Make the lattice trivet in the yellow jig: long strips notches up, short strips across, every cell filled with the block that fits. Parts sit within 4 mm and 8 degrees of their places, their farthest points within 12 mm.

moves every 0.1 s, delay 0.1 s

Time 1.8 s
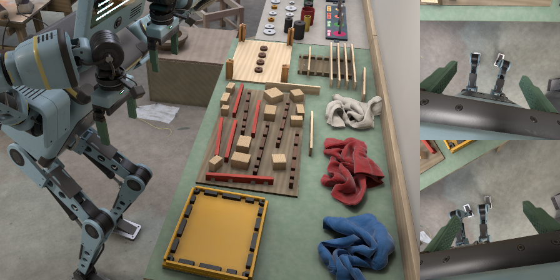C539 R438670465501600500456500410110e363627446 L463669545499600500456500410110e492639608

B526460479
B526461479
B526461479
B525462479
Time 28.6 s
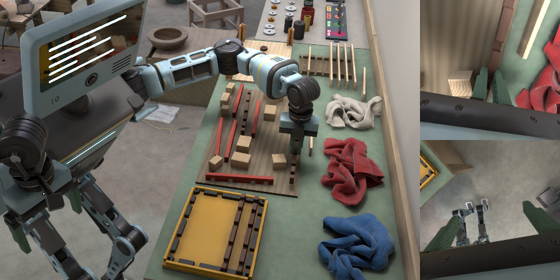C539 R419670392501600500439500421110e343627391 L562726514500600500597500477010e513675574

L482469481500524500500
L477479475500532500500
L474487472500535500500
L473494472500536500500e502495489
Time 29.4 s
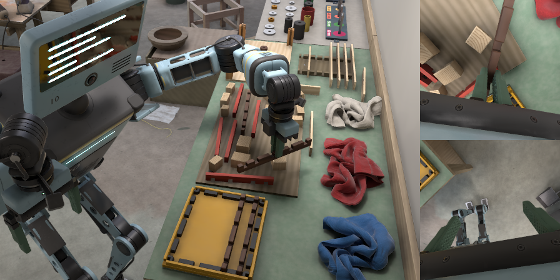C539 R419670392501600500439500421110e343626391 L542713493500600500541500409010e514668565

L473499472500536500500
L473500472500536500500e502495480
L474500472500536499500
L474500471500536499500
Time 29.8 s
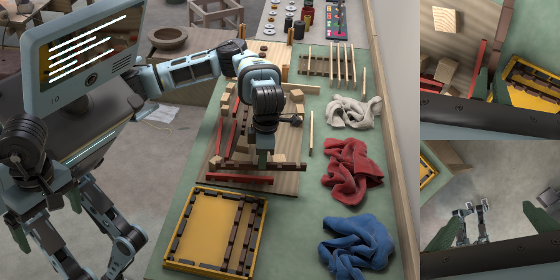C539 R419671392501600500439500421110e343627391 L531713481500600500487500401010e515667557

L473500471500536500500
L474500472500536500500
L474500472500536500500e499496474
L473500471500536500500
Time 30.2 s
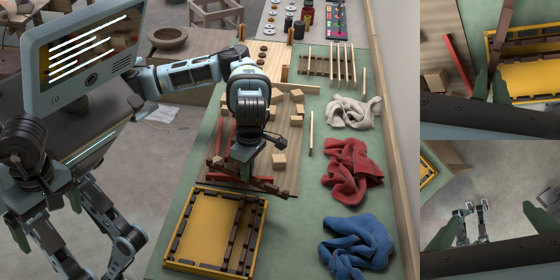C539 R419671392501600500439500421110e343627391 L519714469500600500438500422010e516667547

L473500471500536500500
L473501472500536500500
L474502472500536500500
L474505471500536500500e494500469
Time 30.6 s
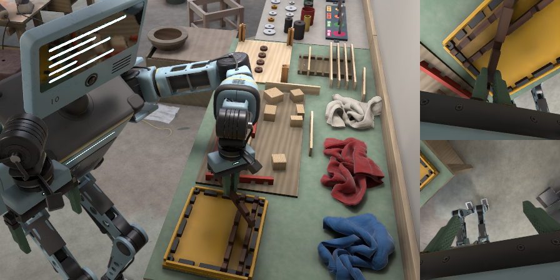C539 R419670392501600500439500421110e343627391 L506714455500600500404500471010e514667531

L474508471500536499500
L476514474500533499500
L480520479500527500500
L488522487499517500500
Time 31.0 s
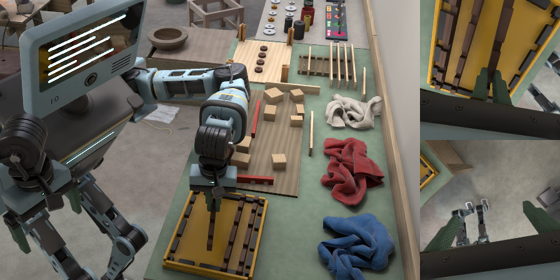C539 R419671392501600500439500421110e343626391 L497719445500600501401500515010e512668521

L496519495499507500500
L499511499
L500503500
hold
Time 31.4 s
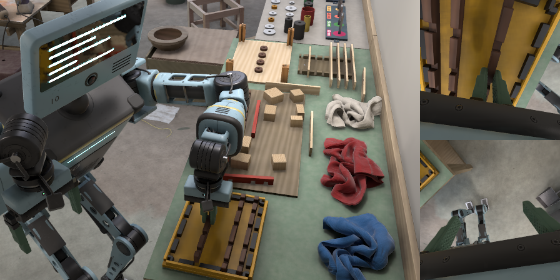C539 R419671392501600500439500421110e343626391 L494725442500600500403500526010e512673518

hold
L500501500501500500500
L500503500
L500505500
L500507500
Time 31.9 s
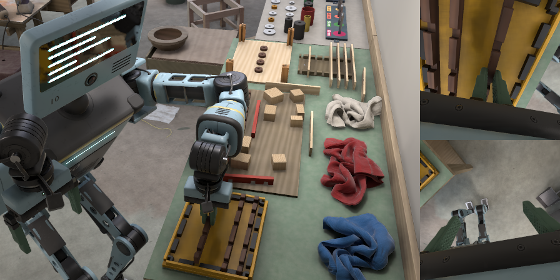C539 R419671392501600500439500421110e343626391 L494726442500600501403500526010e512673517

L500508500
L500508500
L500507500e500501499
L500506500e500500500
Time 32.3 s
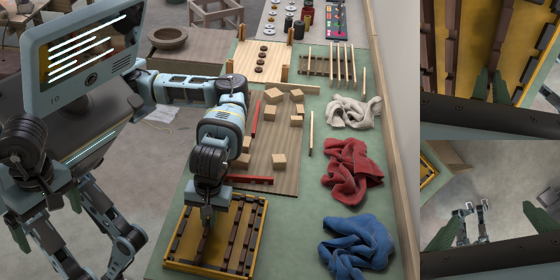C539 R419671392501600500439500421110e343626391 L494729442500600501403500526010e512675517

Le500499500
L500501500
hold
hold
L500501500500500500510
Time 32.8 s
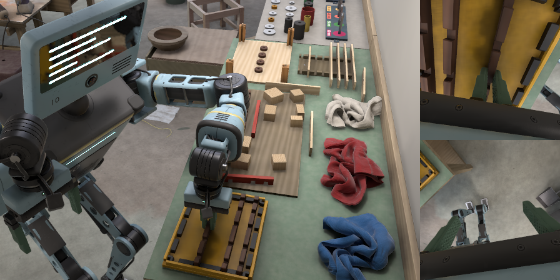C539 R419670392501600500439500421110e343627391 L494730442500600501403500526010e512674517

L500501500500500500506
hold
hold
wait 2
L500496500
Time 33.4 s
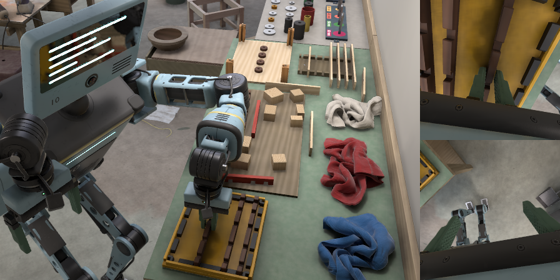C539 R419670392501600500439500421110e343627391 L494730442500600501403500526016e512675517

L500491500
L500483500
L500478503500498500500
L504477518500487500500
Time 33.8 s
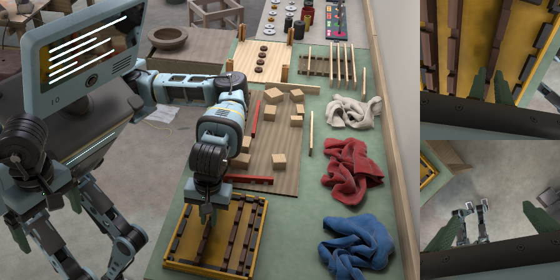C539 R419671392501600500439500421110e343627391 L494725442500600501403500525016e511673517

L509480536500475500507
L513486547499468500500e510490548
L514493552499465501500e508492553
L513498552500464501500
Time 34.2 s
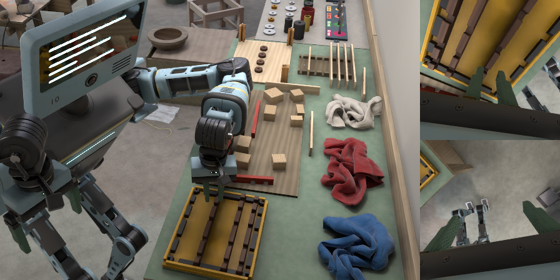C539 R419670392501600500439500421110e343627391 L499718458500600500401500488023e514669530

L513500552501464501500
L513500552500464500500
L513500553500463500500
L513500552500464500500e491504553
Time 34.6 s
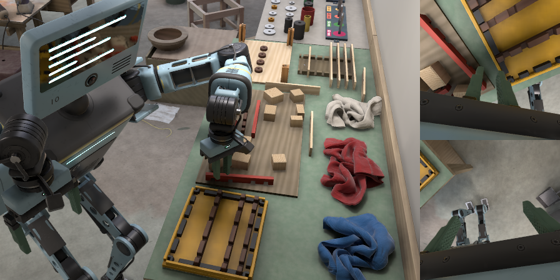C539 R419671392501600500439500421110e343627391 L504718481500600500422500438023e516669554

L513500552500464501500e487505553
L513500553500463501500e484510552
L514500553501463500500e481511551
L514501553501464500500
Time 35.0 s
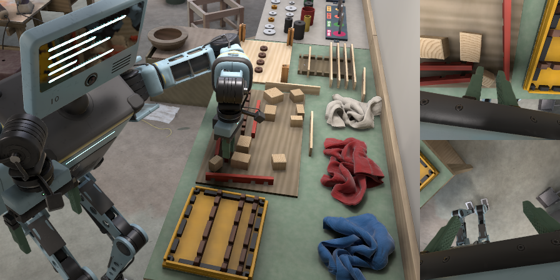C539 R419671392501600500439500421110e343627391 L510718503499600499465499406023e511672578

L513500552500464500500
L513500552500464500500
L514500553500464500500
L513501552500464501500
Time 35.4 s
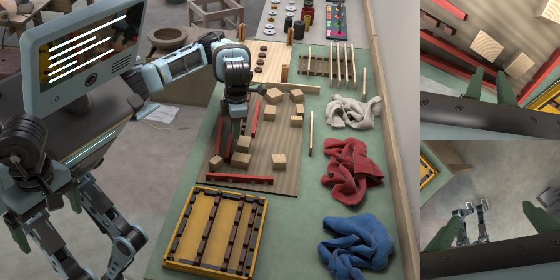C539 R419670392501600500439500421110e343627391 L516717526500600499519499402023e500679598

L513500551500464501500
L513500553501464500500
L513501553501464500500
L513502552500464500500
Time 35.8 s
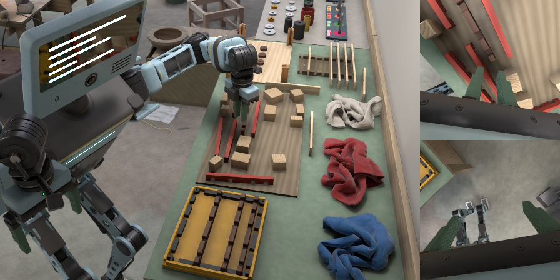C539 R419671392501600500439500421110e343627391 L521718549500600499567500426023e487686611

L514503551500464500500
Re501500500 L513506549501467500500e474502515
L511510543500471500500e477497513
Re500499500 L507512529500479500500e482494509
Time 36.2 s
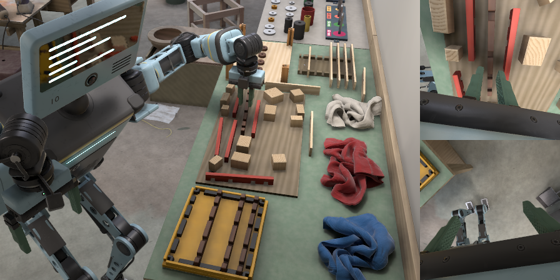C539 R419671392501600500439500421110e343627391 L527720570500600500595500468023e475690619

L504512516500488500500
L502508506
L501503502
hold
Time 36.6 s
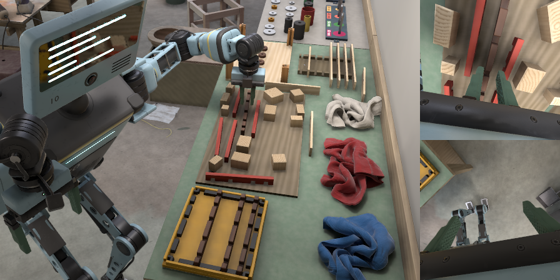C539 R419671392501600500439500421110e343626391 L529724577500600499599500484023e470689622

hold
L499507500
L498514501
L499517502
L500515501
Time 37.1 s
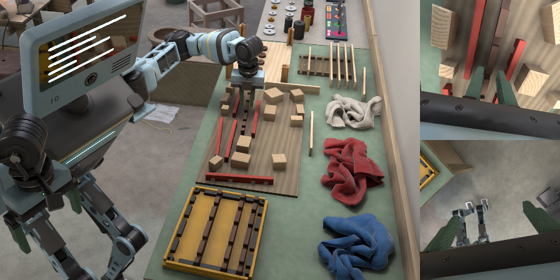C539 R419671392501600500439500421110e343626391 L528727577500600500599500483023e468689623

L500511500
L500507500500500500477
L500504500
L500502500
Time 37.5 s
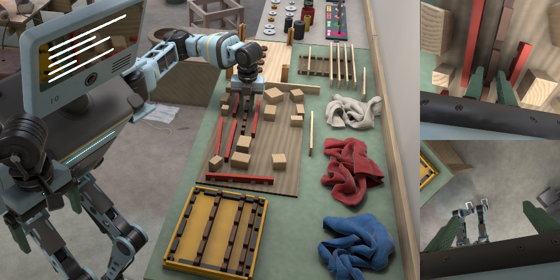C539 R419671392501600500439500421110e343626391 L528732577500600500599500483022e467689623

hold
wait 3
L500496500
L500489500
L500479500
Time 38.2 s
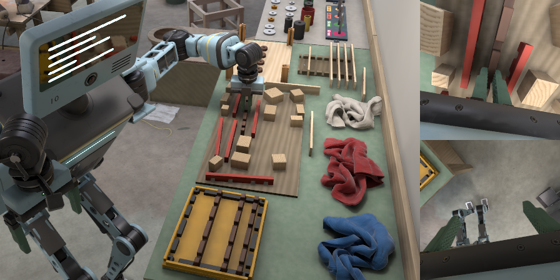C539 R419671392501600500439500421110e343626391 L528731577500600500599500483010e467689623

L499470497500502500500
L494466484500511500500
L489468469500522500500
L485478456501531500500
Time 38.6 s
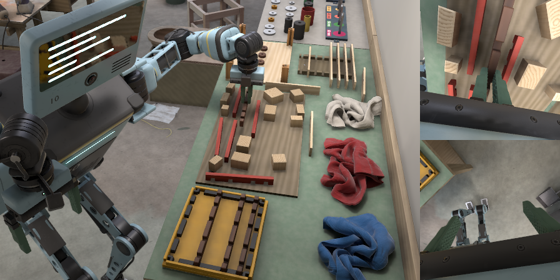C539 R419670392501600500439500421110e343626391 L527720575500600499597500477010e470688622

L482488449501535500500
L481495448500537500500
L482498447500538500500
L482500447500537500500
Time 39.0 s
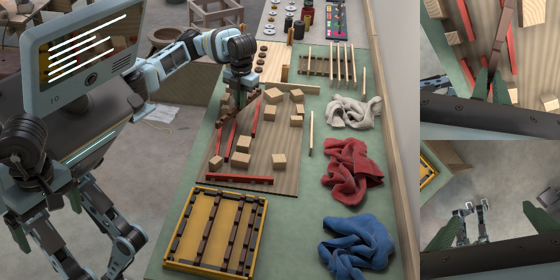C539 R419671392501600500439500421110e343626391 L520713554500600500574500433010e482685615

L481500446500537500500
L482500447500537500500
L482500446500537500500
L482500447499537500500e533492458
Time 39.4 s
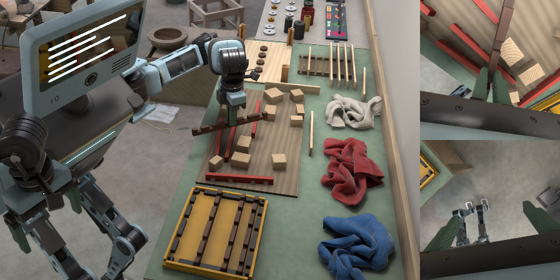C539 R419670392501600500439500421110e343626391 L512713531500600501526501404010e497683602

L481500447500537500500e530490455
L481499447500537500500e528491450
L482500447500537500500e524493446
L482500447500538500500
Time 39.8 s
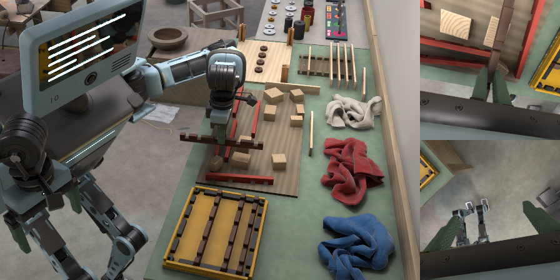C539 R419671392501600500439500421110e343626391 L504713508500600500471500404010e510680582

L482499447500537500500
L481500446500537500500
L481500446499537500500e506493444
L481500447499538500500e501491445
